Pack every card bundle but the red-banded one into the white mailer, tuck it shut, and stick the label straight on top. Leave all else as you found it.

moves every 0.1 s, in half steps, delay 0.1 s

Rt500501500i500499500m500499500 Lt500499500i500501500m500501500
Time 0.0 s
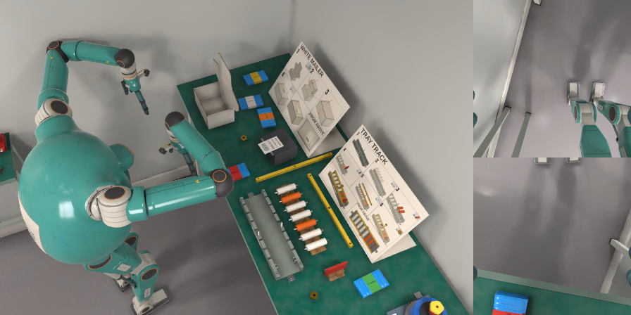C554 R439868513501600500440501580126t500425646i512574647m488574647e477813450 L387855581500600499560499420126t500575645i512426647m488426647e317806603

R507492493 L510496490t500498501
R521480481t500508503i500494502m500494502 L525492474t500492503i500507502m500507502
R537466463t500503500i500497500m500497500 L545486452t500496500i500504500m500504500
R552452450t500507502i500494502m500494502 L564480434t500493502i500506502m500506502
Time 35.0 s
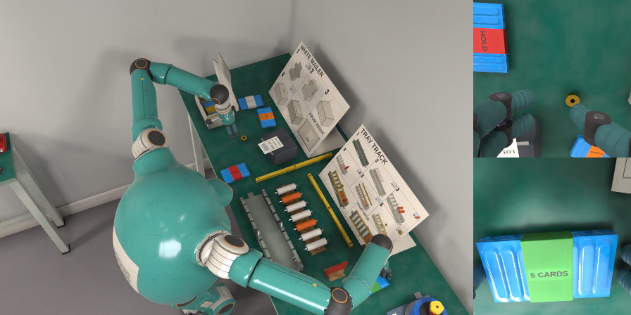C554 R609899397507599485591500542105t500439645i512562646m488561646e558819353 L484866547514599506461500592030t500524645i512477647m488477647e406798565

Rt500500502i500498502m500497502
Rt500508502i500493502m500492502
Rt500514502i500488502m500488502
Ri500488502
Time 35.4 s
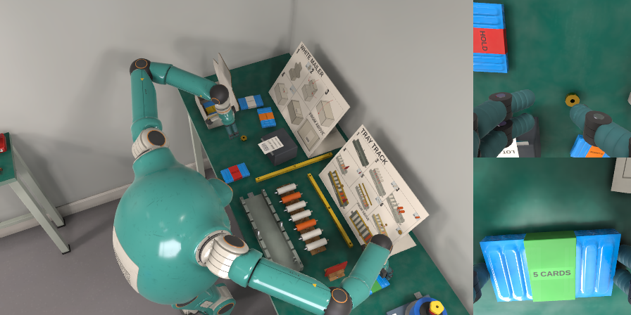C554 R609899397507599485591500542104t500439647i512561647m488560647e558819353 L484866547514599506461500592030t500524645i512477647m488477647e406798565

Rt500514501i500485501m500486501
hold
Rt500515501m500486501
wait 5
R499480499 L523496502500502500500t500507500i500492500m500493500
R497456500 L550492508500506500500t500516500i500484500m500484500
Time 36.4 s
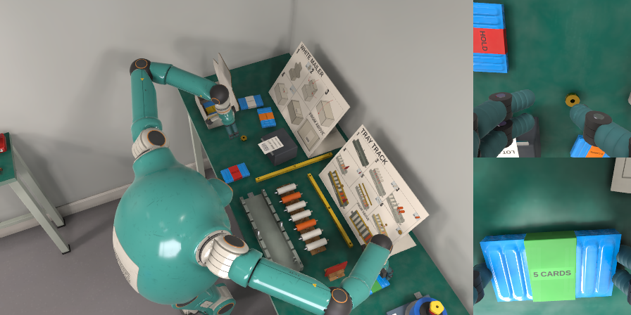C554 R609898397507599484591500542103t500440647i512559647m488560647e558819353 L486866547514599506462500592032t500525646i512476647m488476647e407798566

R489432506 L574488520500510500500t500523500i500477500m500477500
R475418509 L589488534501512499500t500526500i500474500m500474500
R457414517 L594492549501512499500t500525500i500474500m500474500
R444420527 L585500564501510499500t500522500i500476499m500476499
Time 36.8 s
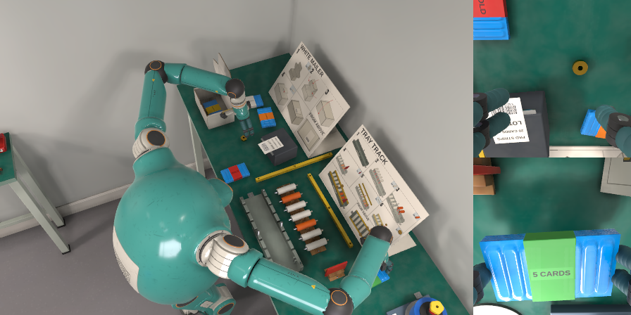C554 R603882399507599485591500542103t500440646i512559647m488559647e556811349 L504863554515599505470500595091t500555646i512447648m488447648e422803567

R437426535 L575512575500510500500i500484499m500484499
R436430539 L563522581501510499500t500509499m500491499
R433432542 L554534586501508499500t500505500
R433434542 L544544591501506499500t500504500
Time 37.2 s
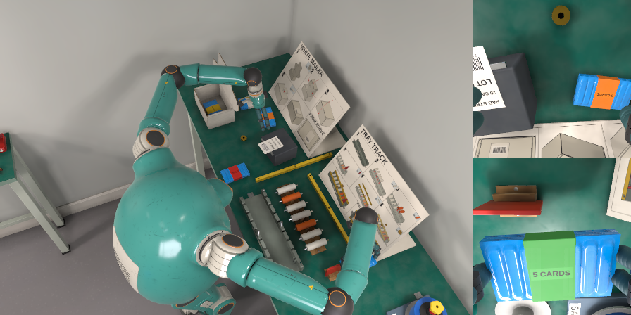C554 R590866408508599485591499542103t500439646i512559647m488559647e556805348 L519868571516599503477501597122t500570646i512431647m488431647e435809566

R432434543e508476518 L534556589501506499500t500501500
R431434542e509474525 L525566584
R430434539499500501500 L515580575501504499500
R435438535 L508584565
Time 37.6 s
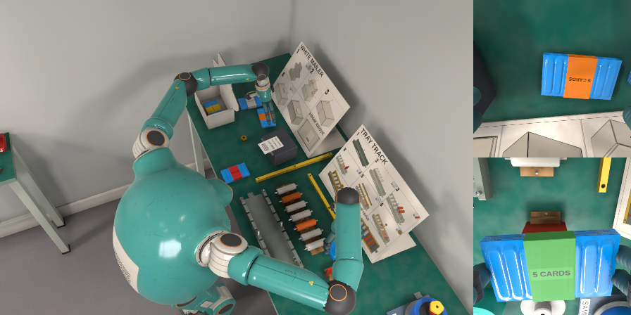C554 R573850418508598485591499542103t500439646i512559647m488559647e557800353 L525884591517599502481501598123t500571646i512431647m488431647e446817563

R446450529 L501578542503502500500
R462462520e505478518 L499560524
R480480509 L498534511
hold
